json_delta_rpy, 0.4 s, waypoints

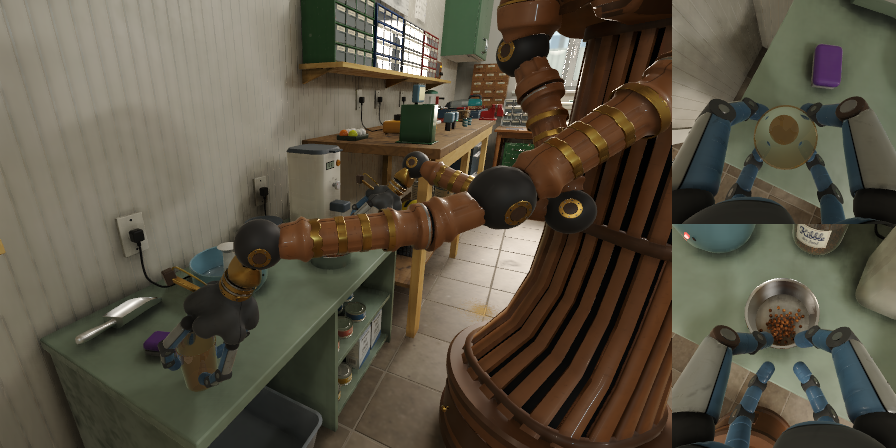R 491 -383 105, 57 -20 -80, -77 -48 -43, 48, tips 0 -34 179, 34 0 179, 0 34 179, -34 0 179. L 962 31 60, 46 -21 -86, 35 -85 39, 65, tips 0 43 179, 41 0 178, 1 -42 179, -44 2 179. Camera 849 606 524, -25 -90 -35, -96 27 0

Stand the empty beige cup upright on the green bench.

{"right": {"position": {"x": 0.2, "y": -0.5, "z": -0.1}, "rotation": {"roll": 0.2, "pitch": -0.3, "yaw": 0.4}, "grip": 0.25, "thumb": {"thumb_x": 0.0, "thumb_y": -0.4, "thumb_z": -0.1}, "index": {"index_x": 0.3, "index_y": 0.0, "index_z": 0.1}, "middle": {"middle_x": 0.0, "middle_y": 0.4, "middle_z": 0.3}, "ring": {"ring_x": -0.3, "ring_y": 0.0, "ring_z": 0.1}}, "left": {"position": {"x": -0.5, "y": 0.3, "z": -2.8}, "rotation": {"roll": 0.0, "pitch": 0.1, "yaw": 0.0}, "grip": 0.37, "thumb": {"thumb_x": 0.0, "thumb_y": 3.3, "thumb_z": 0.4}, "index": {"index_x": 3.5, "index_y": 0.0, "index_z": 0.3}, "middle": {"middle_x": -0.4, "middle_y": -3.8, "middle_z": 0.2}, "ring": {"ring_x": -3.8, "ring_y": -0.6, "ring_z": 0.2}}}
